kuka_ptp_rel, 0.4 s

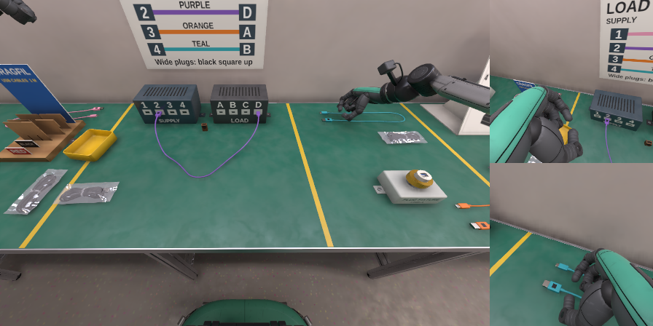R joints 102 49 -100 52 126 -44 -4, 720 -336 31, -1 47 -89, 100 1 -1, 11, tips 17 29 106, 17 65 107, 6 43 74, -10 40 66, -21 39 60. L joints 103 70 -48 107 72 -97 75, 546 335 321, 26 -34 -90, -78 -63 1, 5, tips 17 -32 107, 18 -61 108, 6 -44 74, -10 -40 66, -22 -39 59. Torso joints 154. Base. Head 0 35. Camera 192 0 388, 65 0 -76, 0 -100 0

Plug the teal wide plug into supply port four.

R: PTP_REL {A1 -4.09, A2 -2.15, A3 1.56, A4 -2.03, A5 0.39, A6 2.97, A7 -1.57}
R: GRIP(10.8)
L: PTP_REL {A1 0.04, A2 0.05, A3 0.04, A4 0.13, A5 0.05, A6 -0.07, A7 0.07}
L: GRIP(5.1)
